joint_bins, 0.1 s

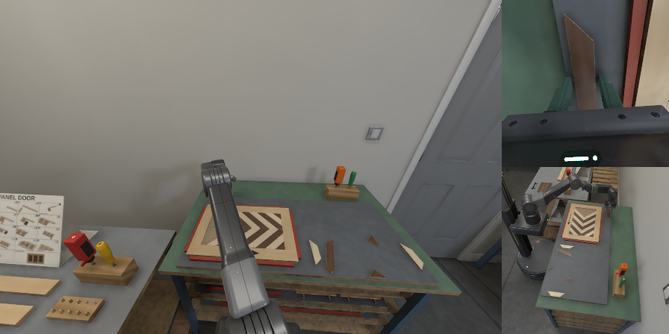R joints -25 76 25 0 79 114, 770 254 836, 0 0 -100, -100 -1 0, 39. Torso joints 448. Base. Camera -76 8 1517, 88 6 -47, 7 -100 0

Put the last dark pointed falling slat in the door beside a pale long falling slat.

128 128 128 128 128 128 91 128 128 128 128
